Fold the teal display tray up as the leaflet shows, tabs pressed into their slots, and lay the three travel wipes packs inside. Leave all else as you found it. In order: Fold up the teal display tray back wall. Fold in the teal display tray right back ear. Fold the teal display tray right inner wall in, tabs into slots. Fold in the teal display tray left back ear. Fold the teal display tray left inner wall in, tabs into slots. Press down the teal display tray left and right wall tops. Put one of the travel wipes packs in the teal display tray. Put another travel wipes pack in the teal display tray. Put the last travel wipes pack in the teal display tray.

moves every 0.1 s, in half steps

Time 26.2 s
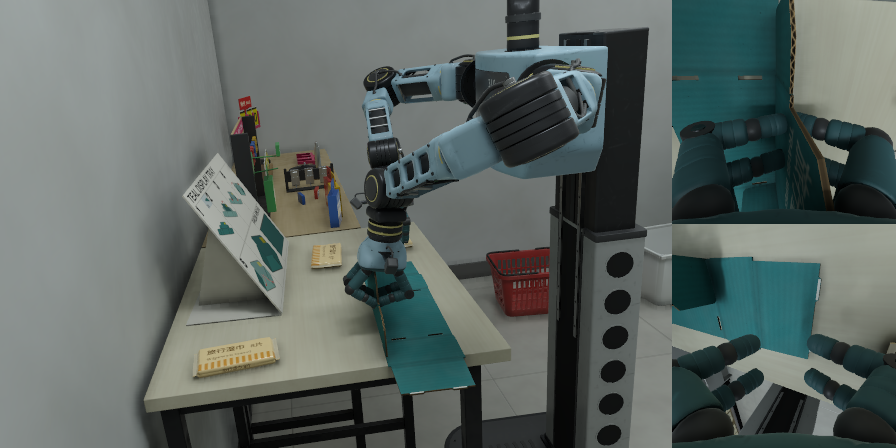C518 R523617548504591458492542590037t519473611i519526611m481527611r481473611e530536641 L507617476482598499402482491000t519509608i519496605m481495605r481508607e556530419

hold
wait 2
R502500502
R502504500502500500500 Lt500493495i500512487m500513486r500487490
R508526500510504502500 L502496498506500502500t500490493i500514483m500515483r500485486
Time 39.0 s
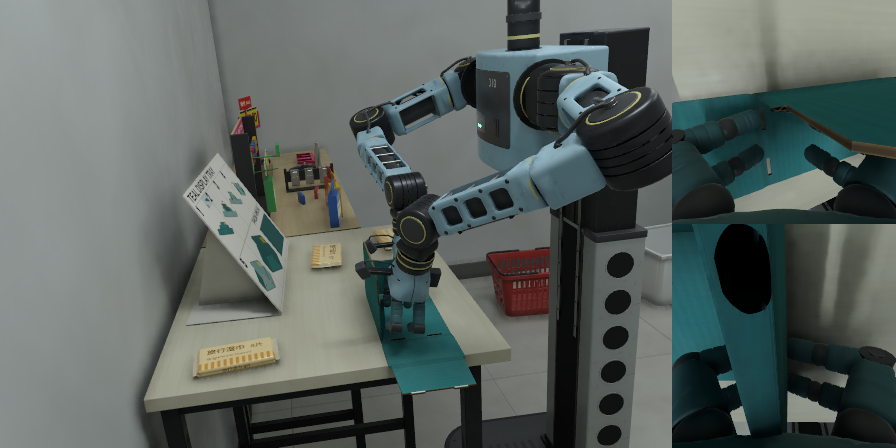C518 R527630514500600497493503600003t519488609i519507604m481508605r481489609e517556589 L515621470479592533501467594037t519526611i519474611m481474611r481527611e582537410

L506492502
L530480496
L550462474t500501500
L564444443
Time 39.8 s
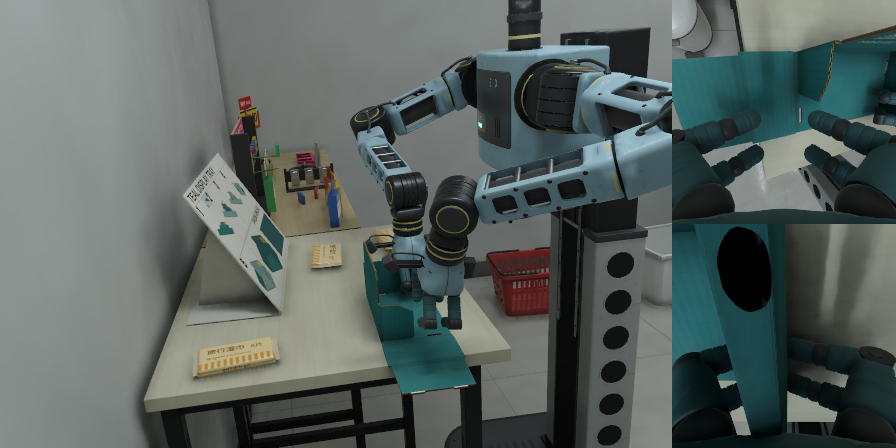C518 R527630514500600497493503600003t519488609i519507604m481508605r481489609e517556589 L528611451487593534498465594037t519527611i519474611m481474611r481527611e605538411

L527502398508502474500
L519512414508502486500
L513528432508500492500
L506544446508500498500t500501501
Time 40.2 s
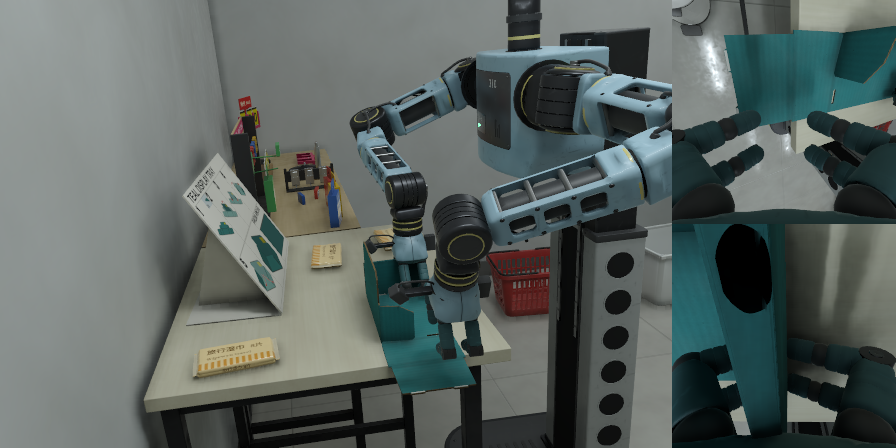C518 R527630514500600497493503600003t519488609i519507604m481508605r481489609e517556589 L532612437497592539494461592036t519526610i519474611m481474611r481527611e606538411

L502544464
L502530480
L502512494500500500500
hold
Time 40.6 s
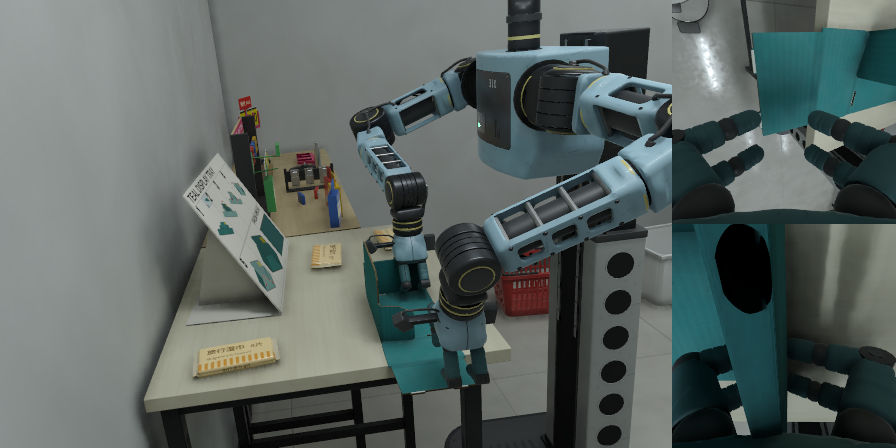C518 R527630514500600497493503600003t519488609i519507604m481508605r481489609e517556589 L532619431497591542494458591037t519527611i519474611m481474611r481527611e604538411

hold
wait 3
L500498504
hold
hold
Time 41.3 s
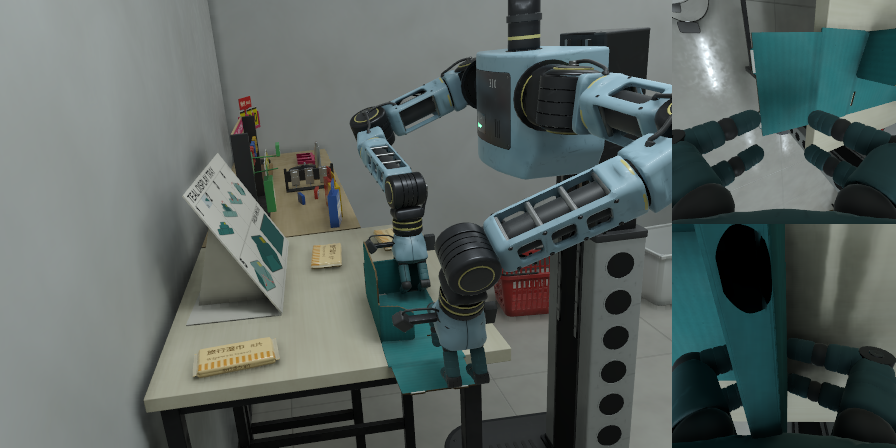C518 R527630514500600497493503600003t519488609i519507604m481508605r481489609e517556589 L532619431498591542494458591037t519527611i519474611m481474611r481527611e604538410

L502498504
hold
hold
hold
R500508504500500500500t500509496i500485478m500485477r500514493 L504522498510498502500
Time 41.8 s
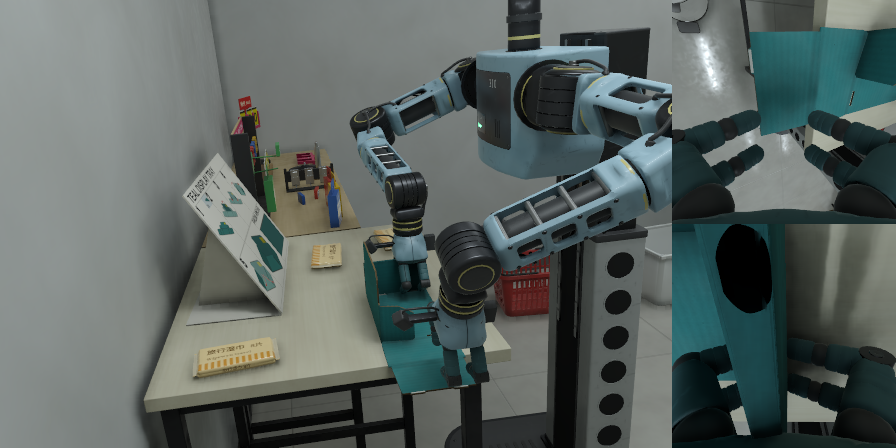C518 R527630514500600497493503600003t519488609i519507604m481508605r481489609e517556589 L533619432498591542494458591037t519527611i519474611m481474611r481527611e604538411

R500508504492500500500i500485477m500484476r500516492 L506542496520494502500
R500508504490500500500 L506548498
R502508504492500500500 L504536504510496502500
R502508504496500500500 L502520520
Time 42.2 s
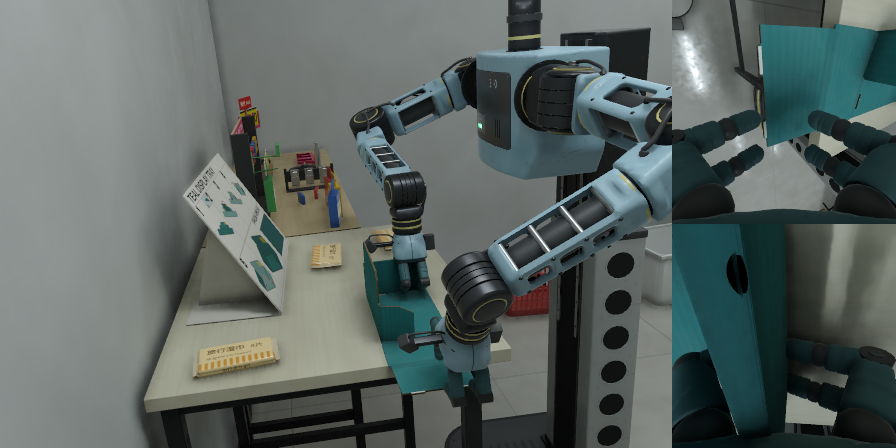C518 R527630514500600492493508599002t519488609i519507603m481507604r481489609e517556593 L533625431496587550492450586037t519527611i519474611m481474611r481527611e601538410

L500506532502500502500
R502506504504500500500 L498488534508500502500
R502506504508500500500 L498472528518500502500
R502506502512500500500 L498448528530500502500
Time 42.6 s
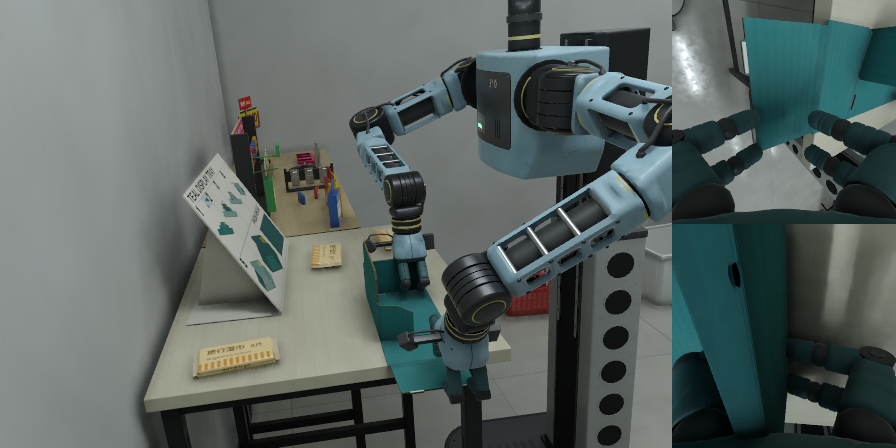C518 R527630515500600491493509599002t519489609i519507603m481508604r481489609e517556593 L533625435495585553493447584038t519527611i519472612m481472612r481527611e601538410

R502506500514500500500 L498428534538500502500
R502506498516500502500t500513487i500486490m500486489r500519480 L496414544544500504500m500502498
R502506496516500502500 L496412554544500504500i500502499m500502498
L496418562544500504500
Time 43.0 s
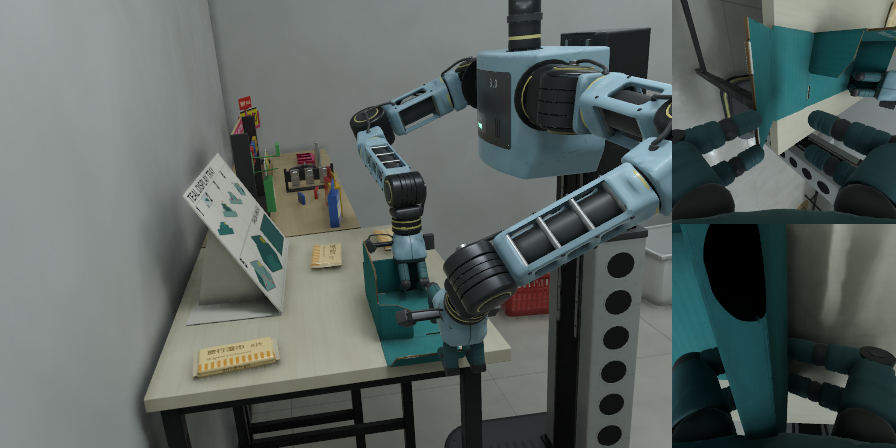C518 R527630515500600494493506600002t519489608i519507604m481508604r481490608e517556591 L533613439494574567493433574036t519527611i519474610m481474610r481527611e604538410

Rt500512489i500486488m500485487 L495422564542500504500
L495428570538500504500i500499501m500499501
L493436580536500504500i500499500
L493448588536500502500
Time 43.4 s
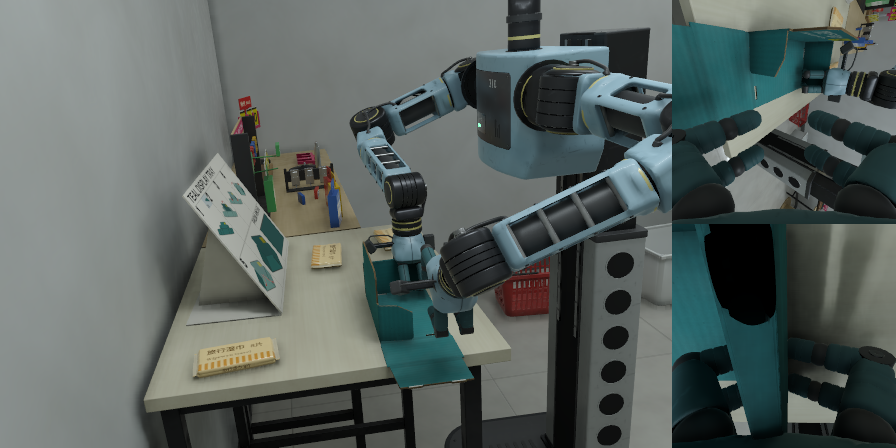C518 R527630514500600497494503600002t519489608i519507604m481508605r481490608e517556590 L531599452492555583495416555037t519527611i519474611m481474611r481527611e605538411

L493460590538500502500
Ri500485486m500485485 L493476584538500504500
L495492574538500504500
L498510556534500504500
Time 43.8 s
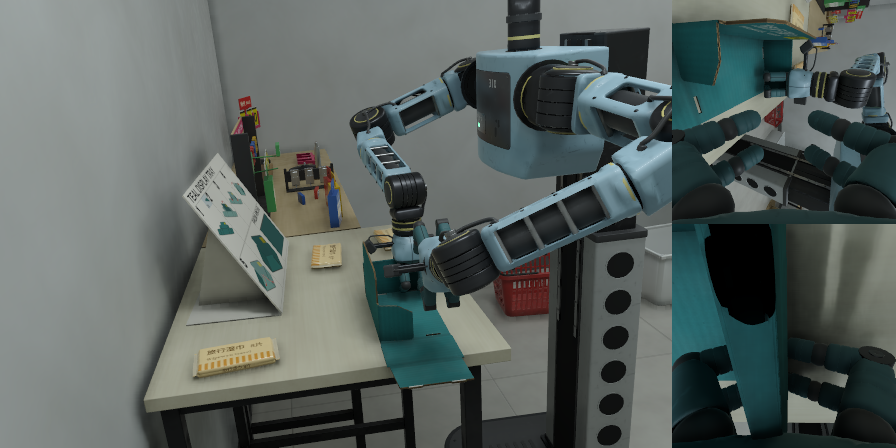C518 R527630514500600497494503600002t519489608i519507604m481508605r481490608e517556589 L530594467492536593497407536037t519527611i519474611m481473611r481527611e602538410

L498524534530498502500
L502534504
L504540478506498500500t500501501i500499501m500499501r500500501
L504542472492500500500
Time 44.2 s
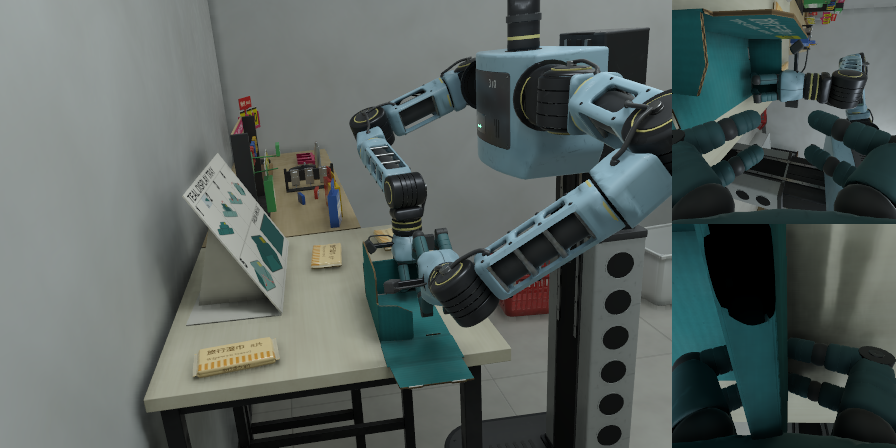C518 R527630514500600497494503600002t519489608i519507604m481508605r481490608e517556589 L530598469491524597497403523038t519527611i519473611m481473611r481527611e595538409

L504544478480500500500t500503503i500496503m500496503r500503503
L502540496468500498500m500497503
Rt500512490m500485484r500518482 L502532508462500496500t500504503i500496504m500496504r500505503
L500522516458500496500r500503502
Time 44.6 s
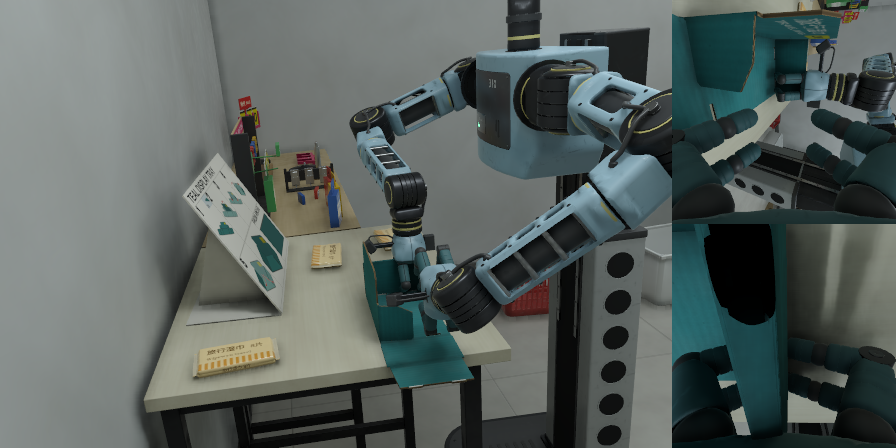C518 R527630514500600497494503600002t519489608i519507604m481508605r481490608e517556590 L530606467492537592496407537044t519530614i519470614m481470614r481530614e595538409

L500514516456500496500e516492498
L500512514456500496500
L500512512454500496500
L500512512452500498500
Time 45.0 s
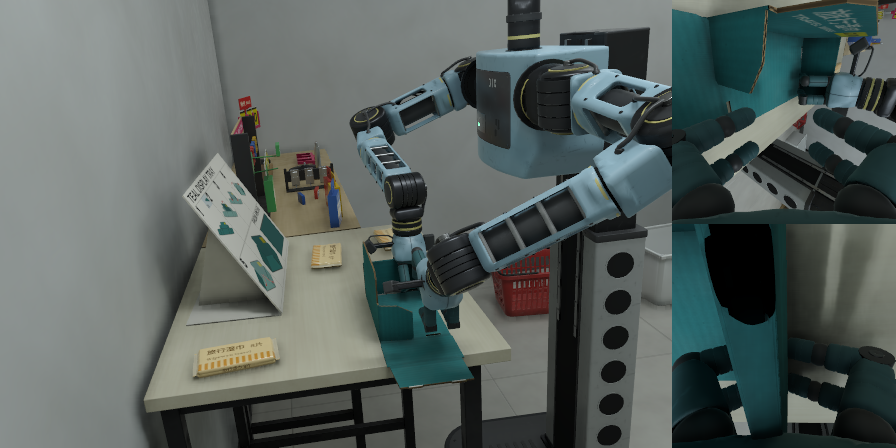C518 R527630514500600497494503600002t519489608i519507604m481508605r481489608e517556589 L530609469493559580494420559048t519532616i519468616m481468616r481532616e598537410

Ri500485485 L498512510452500498500
L498514510452500498500
L500518508452500496500
L500520508452500496500
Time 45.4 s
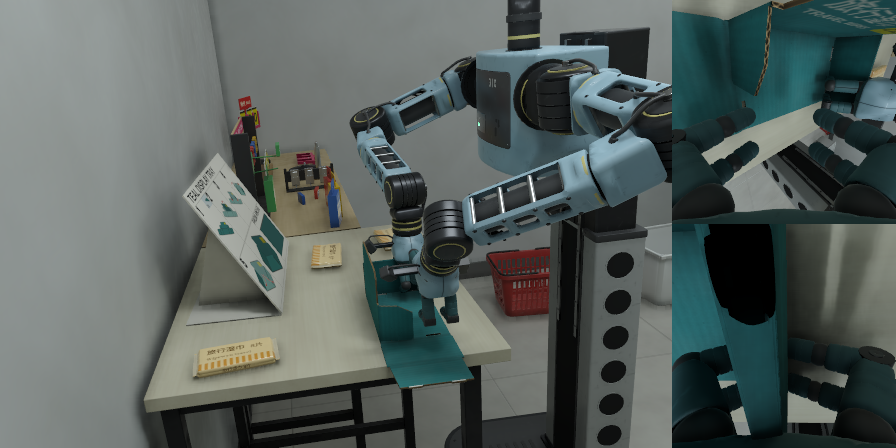C518 R527630514500600497494503600002t519489608i519507604m481508605r481489608e517556589 L530612470495579561493439579048t519532616i519468616m481468616r481532616e597536409

L500524508452500496500
L500528506452500496500
Rt500511491i500485484 L500534504450500496500t500499500r500499500
L500540500450500498500t500499499i500501499m500501499r500499499
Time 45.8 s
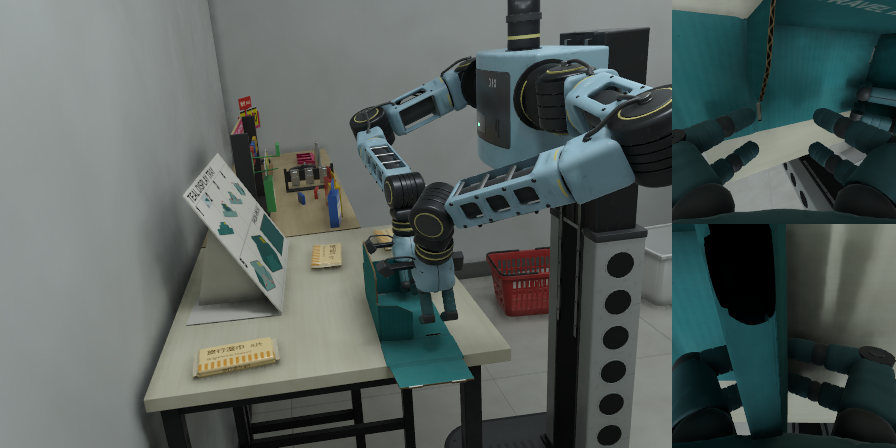C518 R527630514500600497494503600002t519489608i519507604m481508605r481489608e517556589 L530616471497592540492460591048t519532616i519468616m481468616r481532616e589537409

L500544498452498498500t500498499
L502544498454498498500t500497499i500505499m500505499r500495499
L502542496456500498500t500496496i500504496m500504496r500496496
L502536496464500498500t500496499i500506498m500506498r500493498
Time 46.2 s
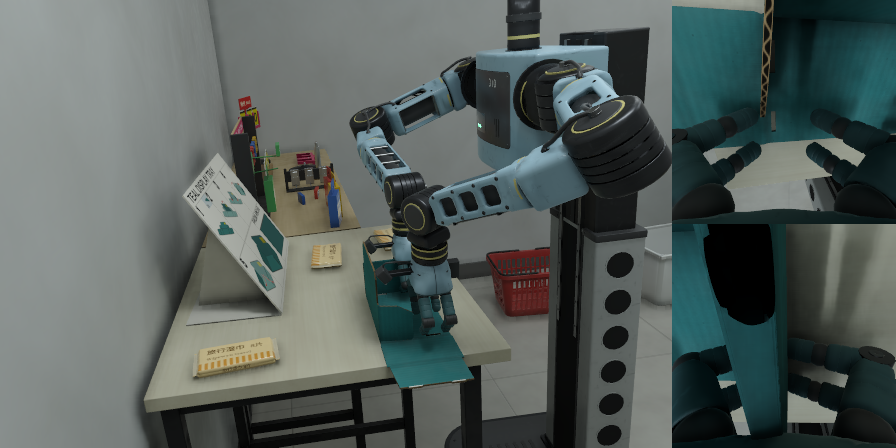C518 R527630514500600497494503600002t519489608i519507604m481508605r481489608e517556589 L530624470499599514491486599043t519529614i519471615m481471615r481529615e577539411

L500528494474500500500t500490495i500514493m500514493r500486493
Rm500484483r500518483 L502518494t500498497i500501497m500501497r500499497
L502510490498500500500i500499497m500499497r500502497
L502504492506500498500t500494499i500506499m500506499r500494499
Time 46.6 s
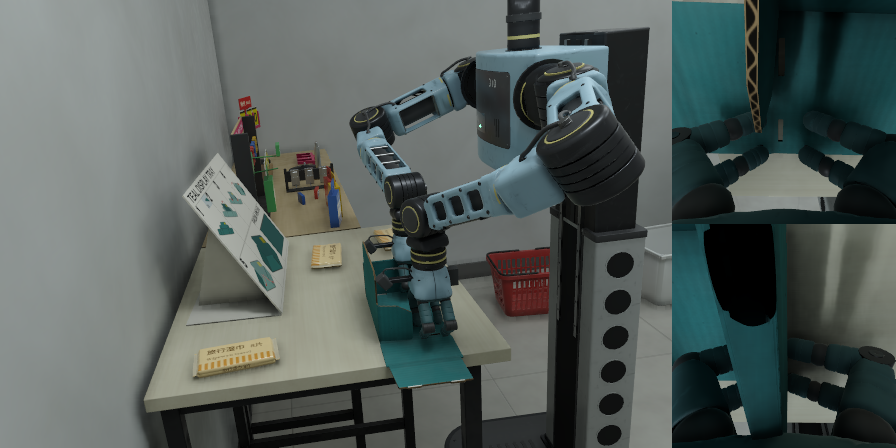C518 R527630514500600497494503600002t519489608i519507604m481508605r481489608e517556589 L530629468499600500491500600031t519524610i519477610m481477610r481523610e572541412

L502500490510500500500t500494499i500506499m500506499r500495499
L502498492512500500500r500495500
L502498492512500502500t500495500i500505500m500505500r500495500
L502498496512500502500t500495500i500505500m500505500r500495500
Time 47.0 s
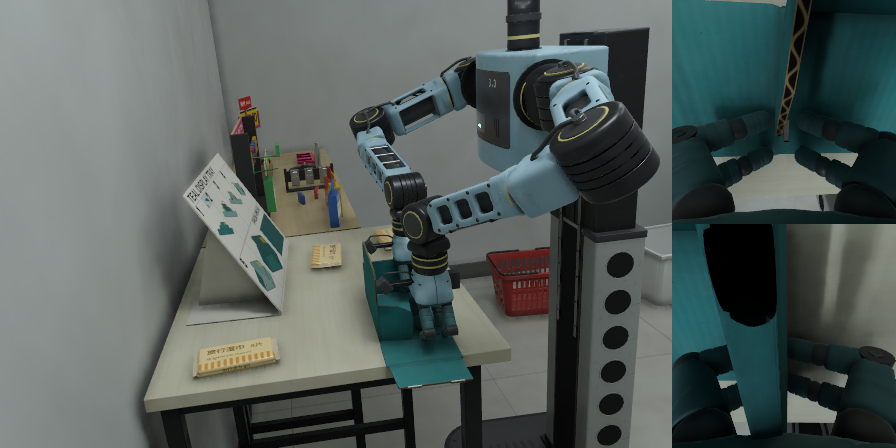C518 R527630514500600497494503600002t519489608i519507604m481508605r481489608e517556589 L530629467499600505491495599019t519518609i519483609m481483609r481518609e576540411

Rt500511492i500485483 L502500498512500502500t500495500i500505500m500505500r500495500
L502500500512500500500t500495500i500505500m500505500r500495500
L502500500512500500500t500495500i500505500m500505500r500495500
Lt500495500i500505500m500505500r500495500
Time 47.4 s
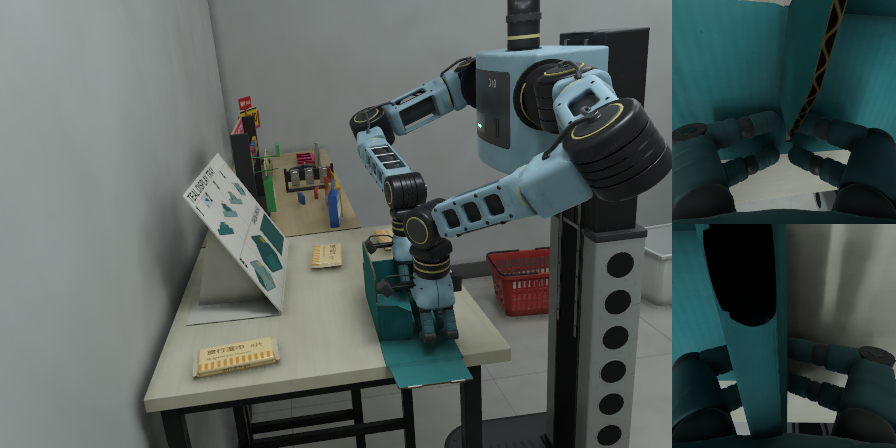C518 R527630514500600497494503600002t519489608i519507604m481508605r481489609e517556589 L530629466499599513491487599005t519511609i519489609m481489609r481511609e579540411

Lt500495500i500505500m500505500r500495500
Lt500495500i500505500m500505500r500495500
Lt500497498i500504497m500504497r500496497
Lt500495496i500508494m500508494r500492494
Lt500498499i500503498m500503498r500497498
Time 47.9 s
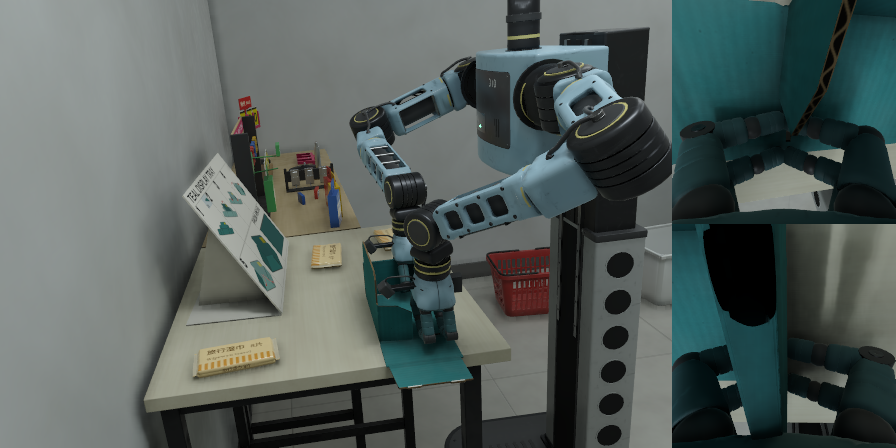C518 R527630514500600497494503600002t519489608i519507604m481508605r481489609e517556589 L530629466499599515491485598000t519506608i519494609m481494608r481506608e580540410

hold
Rt500511493i500485482m500485482r500518484 Lt500499499i500502499m500502499r500499499
L502500500t500499499
Li500502498m500502498
Lt500499499
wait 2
L510484496504500500500t500501499i500500499m500499499r500500499
L518468490506500502500t500510501i500491501m500491501r500509501
L522456478510500502500t500516502i500482502m500482502r500518502
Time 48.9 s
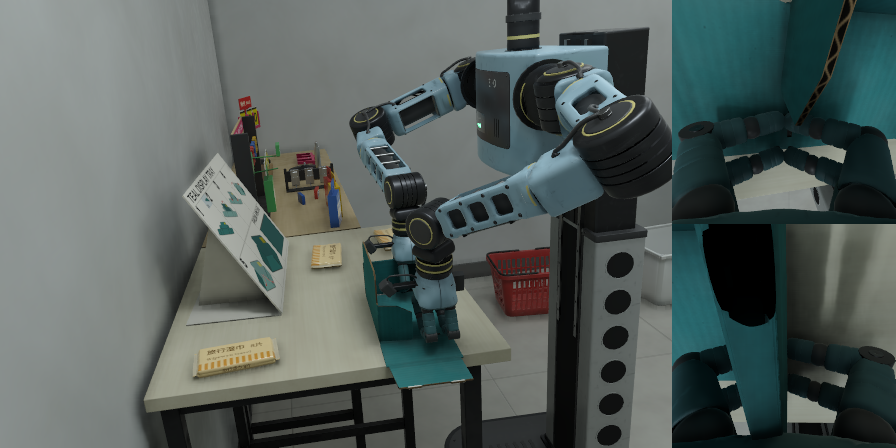C518 R527630514500600497494503600002t519489608i519507604m481508605r481489609e517556589 L531627466498599516491483598001t519509609i519492609m481492609r481508608e583539410

L520452466514500502500t500519502i500480502m500481502r500519502
L516454450518500502500i500486501
L515460436522500502500t500506500
L513468420528500500500e584490511
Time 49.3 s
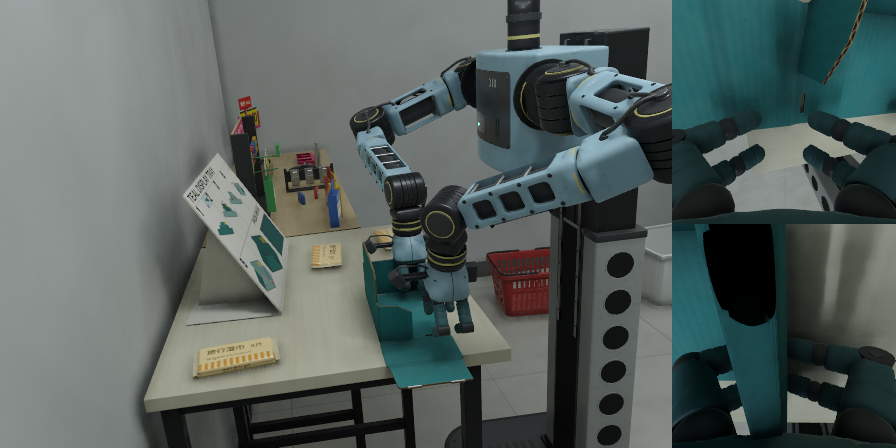C518 R527630514500600497494503600002t519489608i519507604m481508605r481489609e517556589 L534619458497597526491474596037t519526611i519474611m481474611r481526611e597536409

L509474406532500502500i500499500r500500501e570496511
L503480398536500502500i500501500e550502510
L501486400534500504500i500501500
Ri500485481m500485481r500518485 L497492412530500504500i500501500
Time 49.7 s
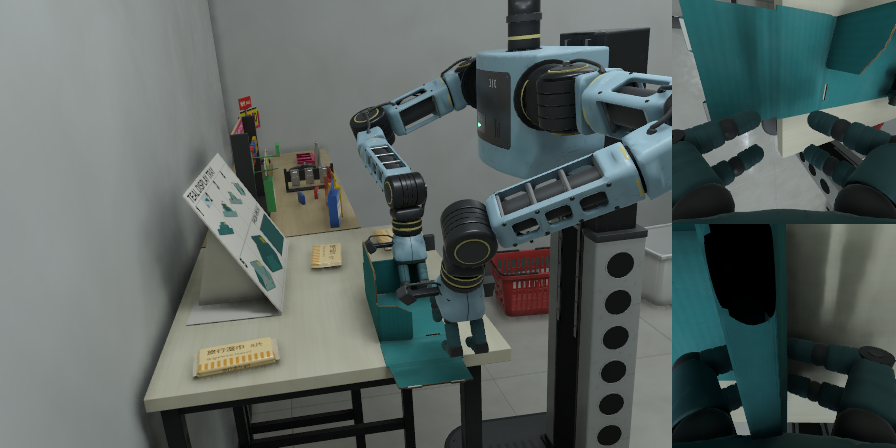C518 R527630514500600497494503600002t519489608i519507604m481508605r481489609e517556589 L535615442496590544491456589037t519526611i519474611m481474611r481526611e607535411

L495500428526502504500i500499500
L494510446520502502500i500499500r500500499
L494516458516500502500
L496514474
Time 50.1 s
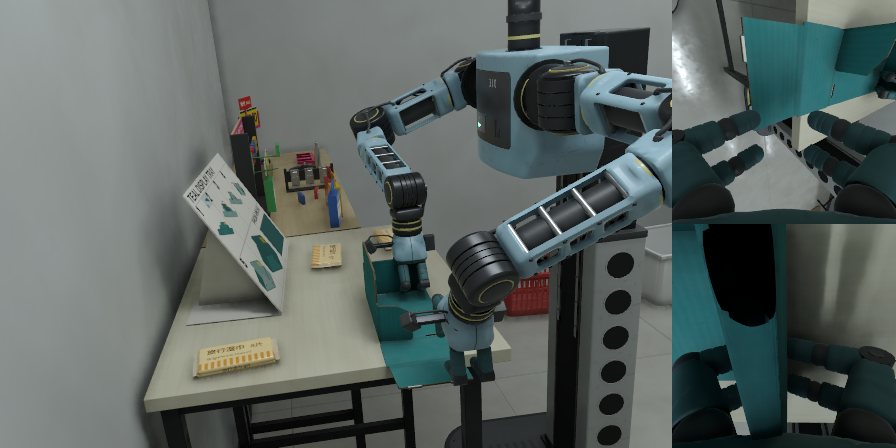C518 R527630514500600497494503600002t519489608i519507604m481508605r481489609e517556589 L534616432495583556493444582037t519526611i519473611m481474611r481526611e604536411

hold
L500502498500500500500
hold
hold
L502522504508500500500
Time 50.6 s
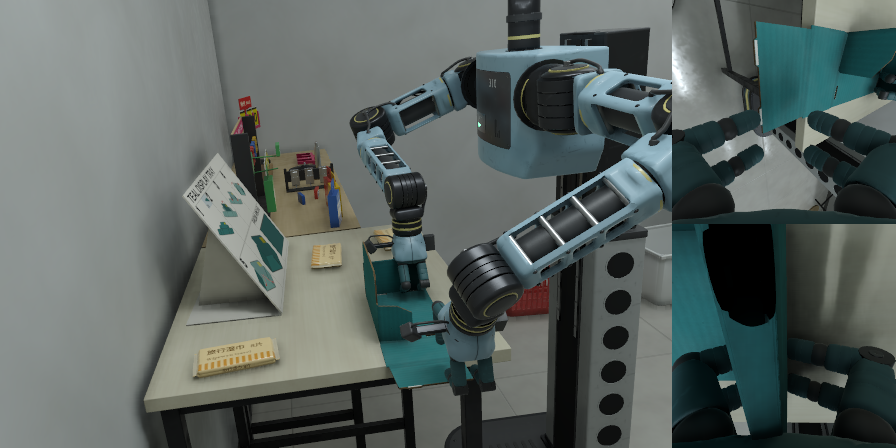C518 R527630514500600497494503600002t519489608i519507604m481508605r481489609e517556589 L533617430494582557493442581037t519526611i519473611m481474611r481526611e603536410

L502546506516500502500
L502564508520500502500
L500564510518500502500
L500548522
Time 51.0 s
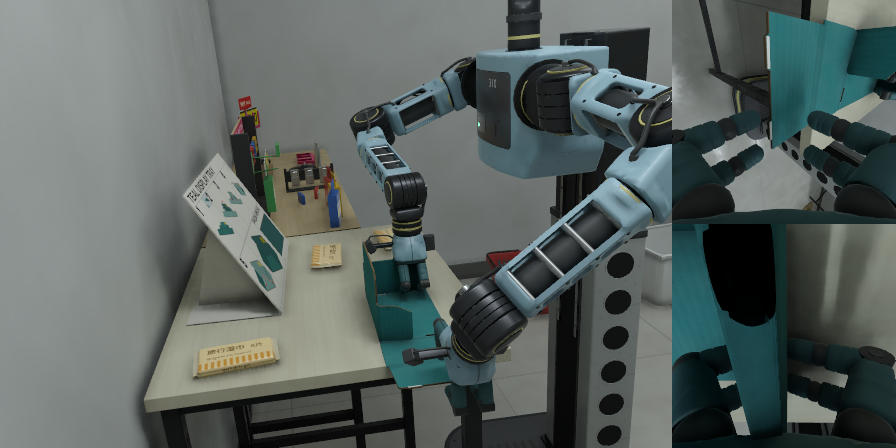C518 R527630514500600497494503600002t519489608i519507604m481508605r481489609e517556589 L533624431494576564493435576037t519526611i519473611m481474611r481526611e596537409

L498530532
L498506538
L498488536
L500468528504500502500
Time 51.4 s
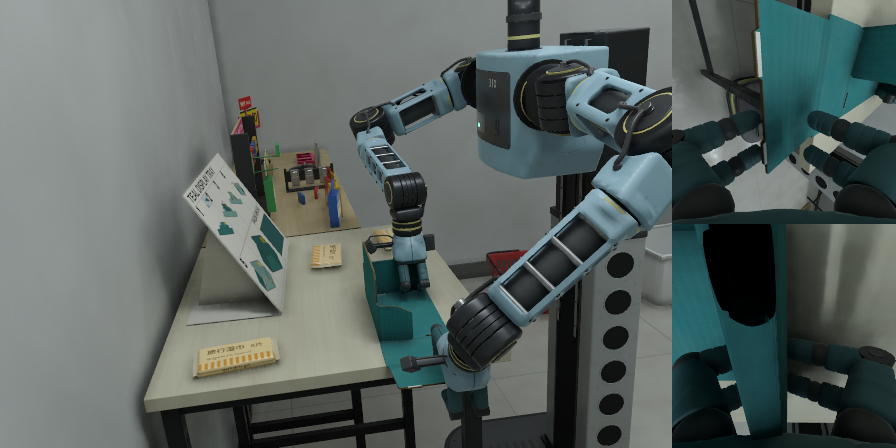C518 R527630514500600497494503600002t519489608i519507604m481508605r481489609e517556589 L533629436494574567493433574037t519526611i519473611m481474611r481526611e593538409

L500454520508500502500
L500434516514500502500
L500420518516500502500
L498412526520500500500
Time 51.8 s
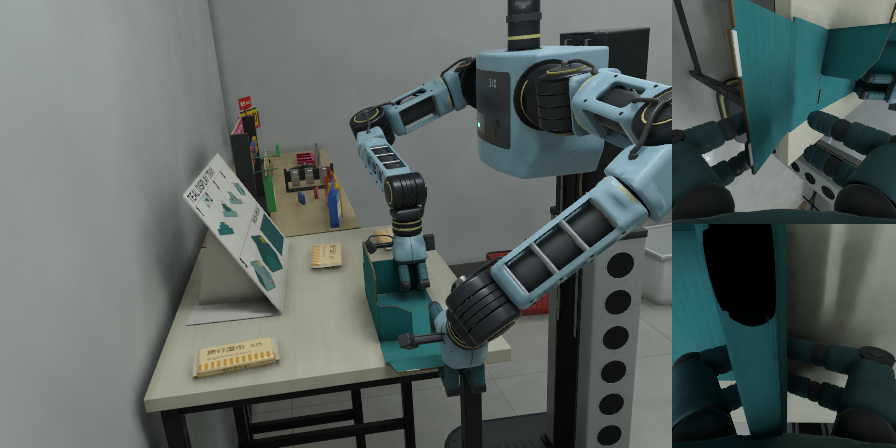C518 R527630514500600497494503600002t519489608i519507604m481508605r481489609e517556589 L533621440493571570494430571037t519526611i519473611m481474611r481526611e599537410

Rt500510494i500485480m500484480 L498414536522500500500
L498418546524500502500
L496422556526500502500
L495428566528500502500
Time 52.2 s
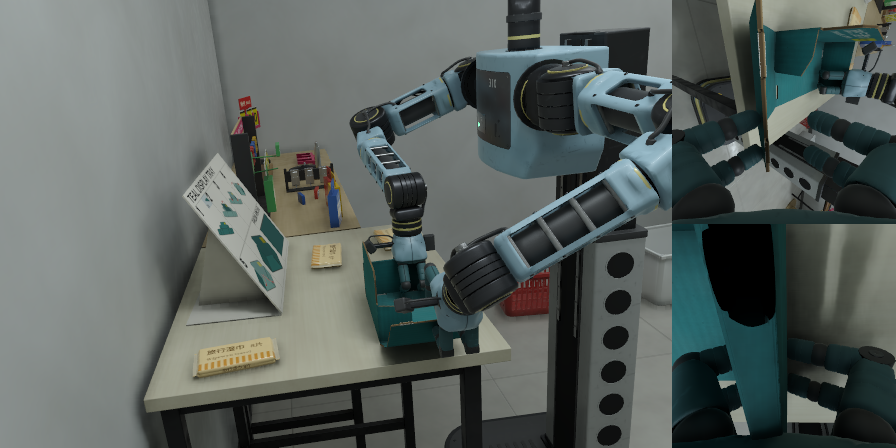C518 R527630514500600497494503600002t519488609i519507603m481507604r481489609e517556589 L532605447492561579494421560037t519526611i519473611m481473611r481526611e604536410

L493434576530502502500
L493446584532500502500
L493460588534500504500
L493478584536500504500
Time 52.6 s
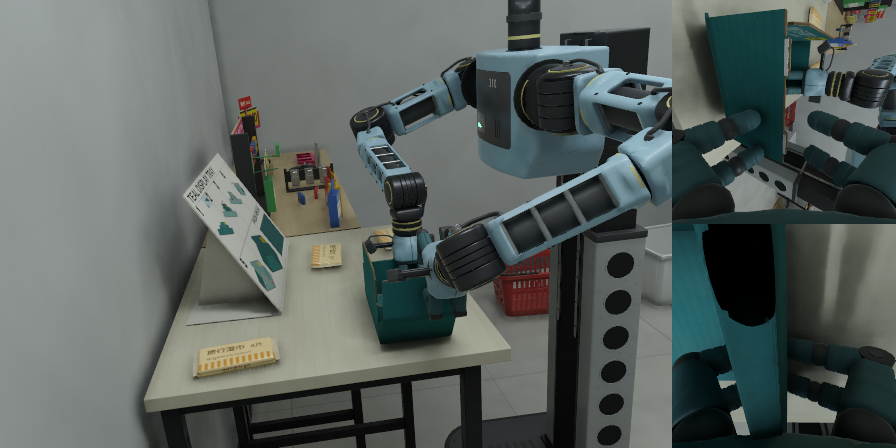C518 R527630514500600497494503600002t519488609i519507603m481507604r481489609e517556589 L531595460492546588496411546037t519526611i519473611m481474611r481526611e604536410

L495494574538500504500
L498512556536500502500
L498524534530500502500m500499501
L502534504
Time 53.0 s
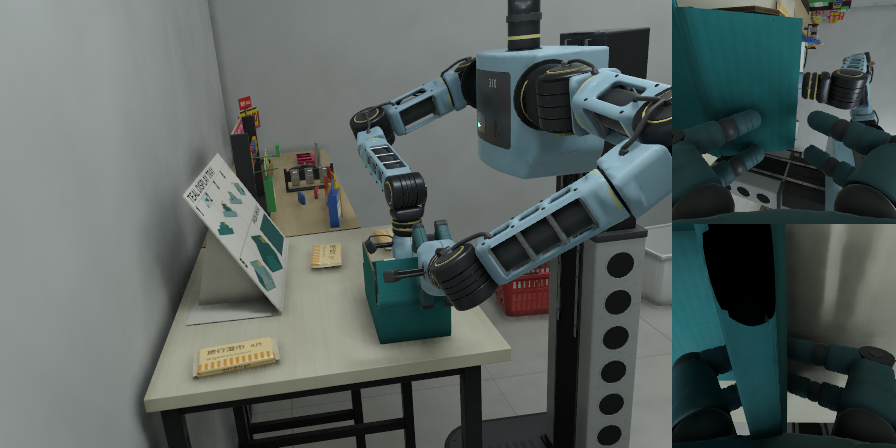C518 R527630514500600497494503600002t519488609i519507603m481507604r481489609e517556589 L530595471492527596497404527037t519526611i519474611m481474610r481526611e597537410

L504538480506500502500t500501501i500499501m500498502r500501501
L504542472492498500500
L504542480480500498500t500504503i500496503m500495504r500504503
L502540496468500498500t500503503i500497503m500495504
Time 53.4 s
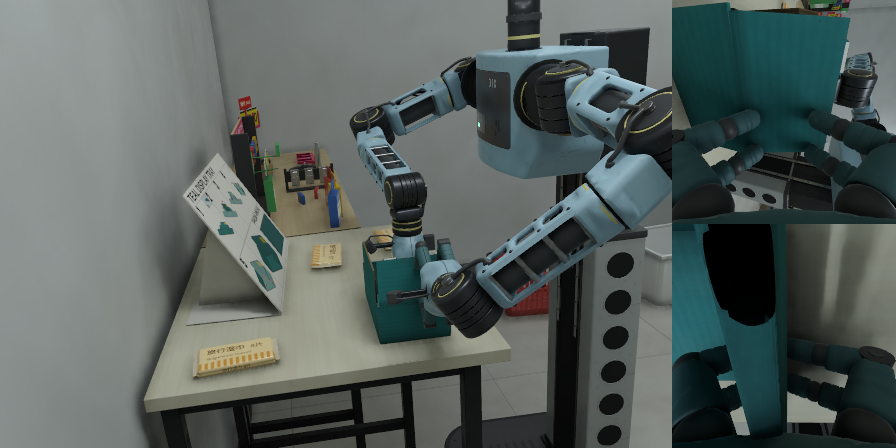C518 R527630514500600497494503600002t519488609i519507603m481507604r481489609e517556589 L530601467491526596498403526038t519527612i519473612m481473612r481527611e593538409

L502532510462500496500t500504504i500496504m500495504r500505504
L500524516458500496500t500503503
L500514516456500496500t500503502m500499501
Rm500484479r500518486 L500512514454500498500
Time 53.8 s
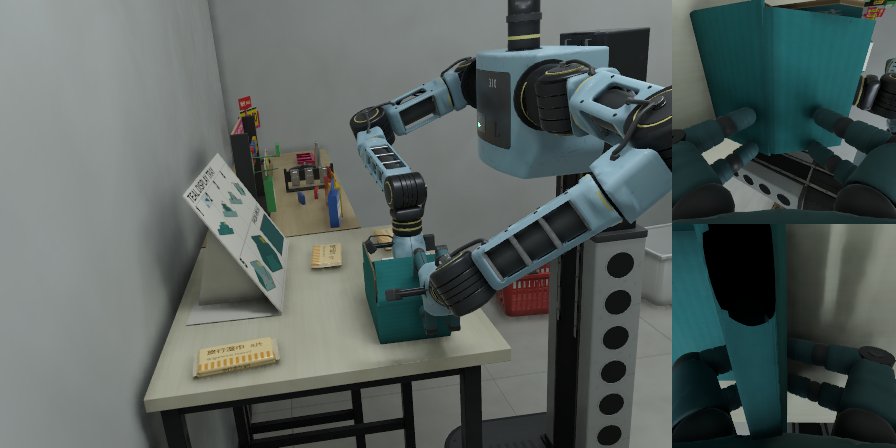C518 R527630514500600497494503600002t519488609i519507603m481507604r481489609e517556589 L530607468492545589495411545048t519532616i519469615m481467616r481531615e596537409

L500512514454500498500
L500512512452500498500
L498514512452500496500
L498516510452500496500
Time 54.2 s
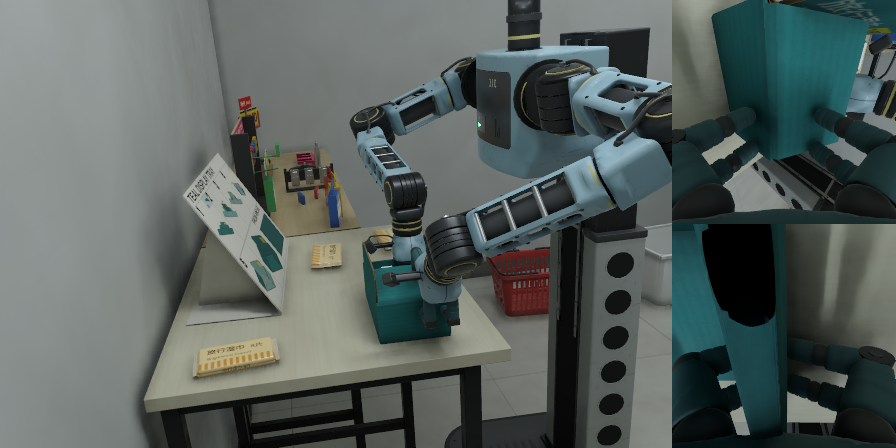C518 R527630514500600497494503600002t519488609i519507603m481507604r481489609e517556589 L530610470494570571494429570049t519533616i519468616m481468616r481532616e598536410

L498518510452500496500
L500522508452500496500t500499500
L500524508450500496500
L500530506450500496500
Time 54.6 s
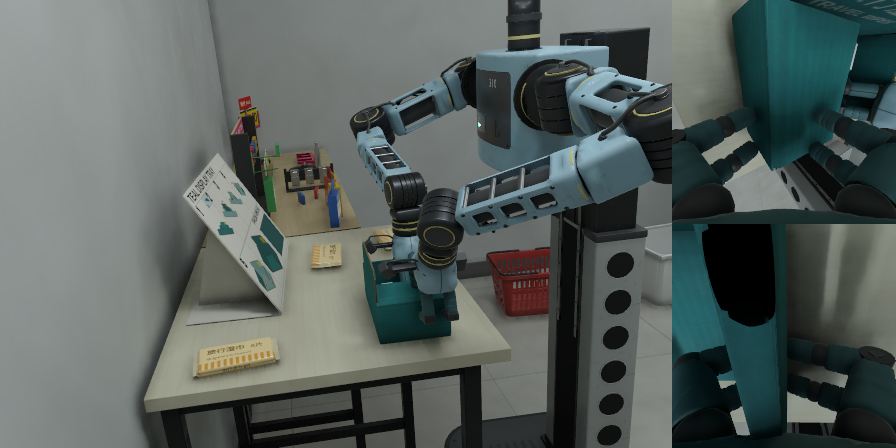C518 R527630514500600497494503600002t519488609i519507603m481507604r481489609e517556589 L530614471496587549492450586048t519533616i519468616m481468616r481532616e593536409

L500534504450500496500m500501500r500499500
L500540502452500496500t500497499i500504499m500505499r500495499
L500544498452498498500t500496499i500506498m500506498r500494498
L502546498454500498500r500494498e420516513
